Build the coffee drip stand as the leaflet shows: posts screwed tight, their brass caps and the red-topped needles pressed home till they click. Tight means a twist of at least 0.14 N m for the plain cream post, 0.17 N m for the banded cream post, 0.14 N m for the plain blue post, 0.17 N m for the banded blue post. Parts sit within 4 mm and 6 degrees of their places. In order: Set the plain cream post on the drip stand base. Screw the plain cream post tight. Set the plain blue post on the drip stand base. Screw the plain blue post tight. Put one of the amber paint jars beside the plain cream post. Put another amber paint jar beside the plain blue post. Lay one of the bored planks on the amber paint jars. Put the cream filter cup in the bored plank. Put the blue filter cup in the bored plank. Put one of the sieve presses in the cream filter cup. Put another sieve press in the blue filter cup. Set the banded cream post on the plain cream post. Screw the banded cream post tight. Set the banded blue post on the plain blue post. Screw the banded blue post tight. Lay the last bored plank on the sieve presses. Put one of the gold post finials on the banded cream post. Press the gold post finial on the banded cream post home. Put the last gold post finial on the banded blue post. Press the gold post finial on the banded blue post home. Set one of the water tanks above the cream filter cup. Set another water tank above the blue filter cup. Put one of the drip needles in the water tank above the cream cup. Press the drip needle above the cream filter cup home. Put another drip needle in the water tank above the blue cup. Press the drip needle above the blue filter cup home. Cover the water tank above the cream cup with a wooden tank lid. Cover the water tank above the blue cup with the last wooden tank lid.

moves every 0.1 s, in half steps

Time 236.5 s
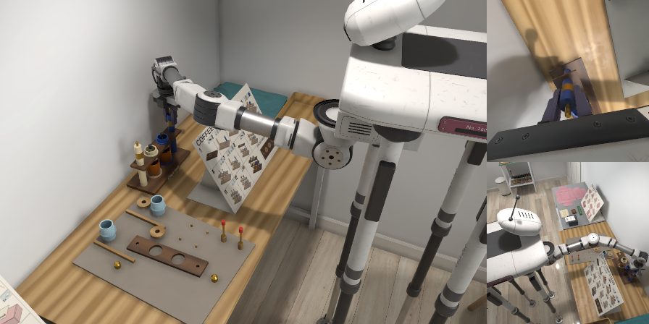C540 R430743600500600500577500436024e473677521

R500506502500620500500
R500506502500620500500
R500506500502620500500
R500506500502620500500
R500506500502622500500
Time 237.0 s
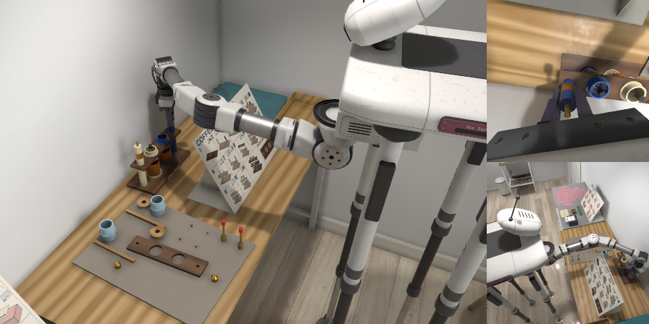C540 R430743600500600501485501401024e473679520

R500504500500622502500
R498504500502610501500
R500504500502588500500
R500504500500558500500
R500504500500530500500
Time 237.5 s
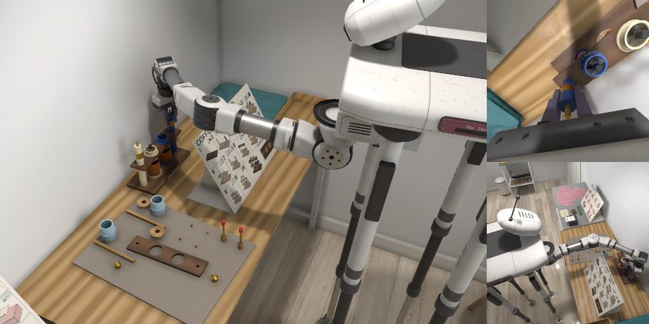C540 R430744600500600501423500436024e473680520

hold
hold
R500502500500502500514
hold
hold
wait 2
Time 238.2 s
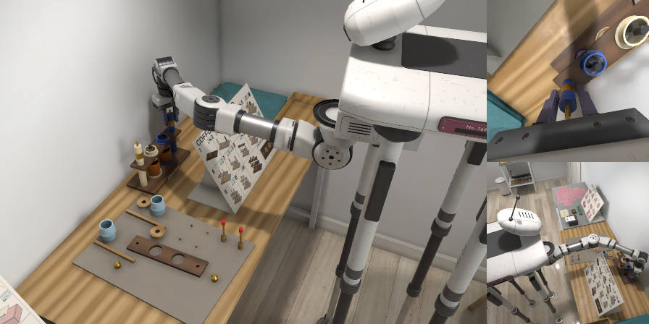C540 R430744600500600501421500438038e473680520

hold
R500496500
R500478500
R500454498
R499422496500496500500
R499404488500490500500
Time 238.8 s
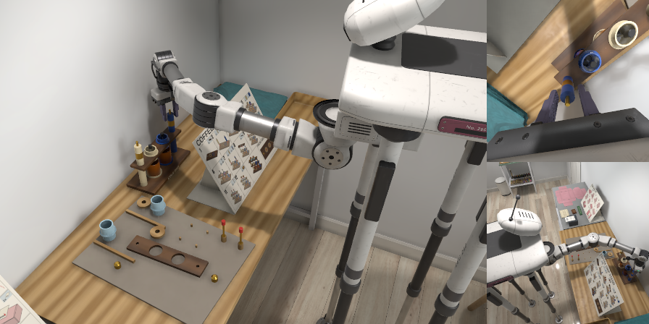C540 R430738600500600501421500438038e473676519

R499410461500470500500
R496434431500446500503e490450430
R494470405500424498500e488460402
R493496391500412498507
R496516384500408498500
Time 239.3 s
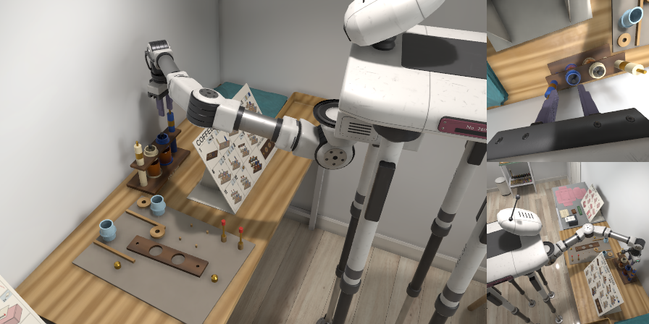C540 R429722585499600501453500412038e471665501

R496522384500408498510
R498526384500406498500
R498526384500406500504
R502528385500406500500
R504528384500406498504
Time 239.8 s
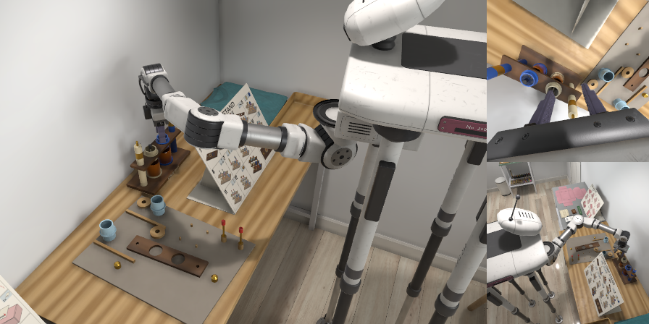C540 R428728555499600501532501405052e474662473

R505528386500406498500
R505530386500406498506e536478418
R508532385500408500500
R511534387500408500500e540498417
R511534389500408500500e540518415
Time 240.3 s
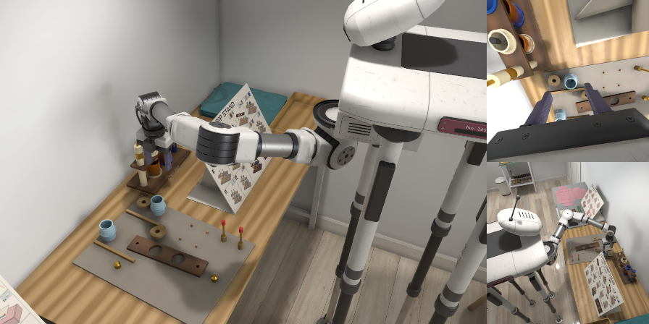C540 R430736523499600501594501466062e483658452

R513536388500408498507
R515536388500408498500
R518538389500410498500
R520540391500410500500
R522544390498412500505
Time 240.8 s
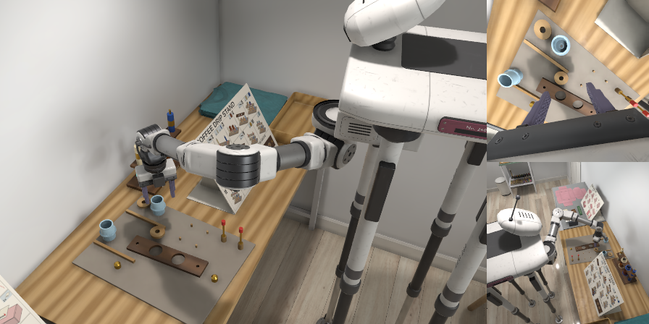C540 R434746495500600501590500544069e496659434

R523548394498414500500
R522554400500418500500
R518564418500430500500
R514568437500448500500
R508556463500470500500
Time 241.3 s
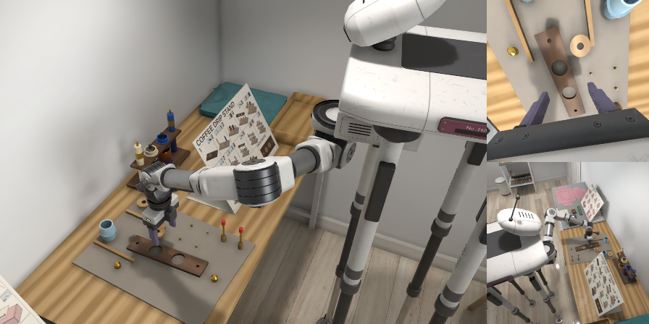C540 R439760472499600500545500589074e505661424

R505538485500486500500
R501518498
hold
R498500500
hold
hold
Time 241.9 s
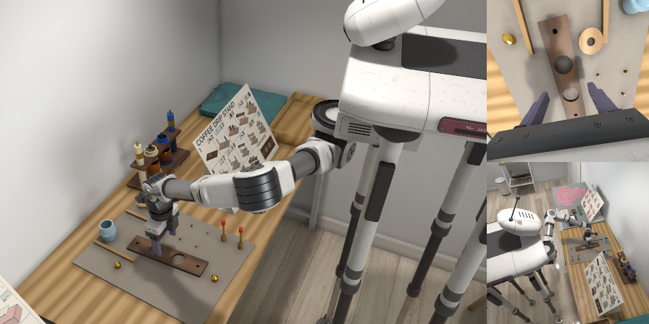C540 R440765470499600500539500592074e505664423

R498518500
R496538501498502500500
R496560499
R498564499
R500554500
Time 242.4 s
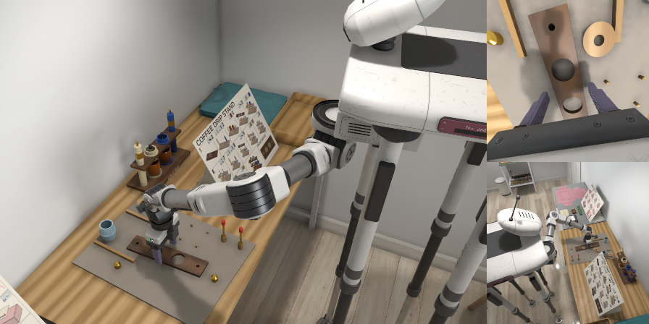C540 R439777470500600499540501592074e502670424

R500534500
R500516500
R500504500
hold
R500498500500500500460
R500500500500500500460
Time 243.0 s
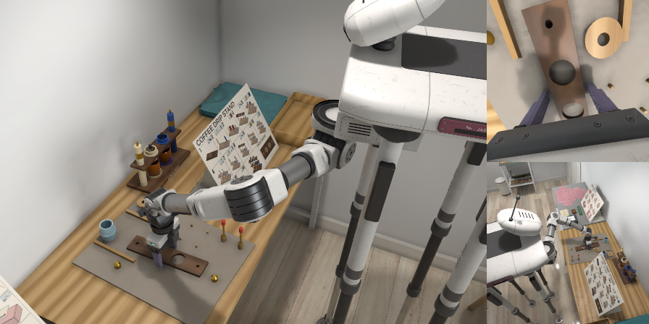C540 R439780470499600499540501592074e500672425

R500500500500500500460
hold
R500500500500500500460
R500500500500500500490
R500500500500500500490
R500500500500500500490
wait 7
R500478500
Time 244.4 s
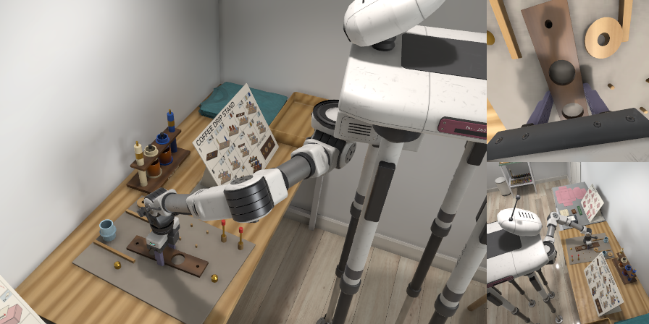C540 R439780470499600499540501592057e500672425

R500454500
R499422504500502500500
R499402506
R497388515500506500500
R497388523500510498500e519468496
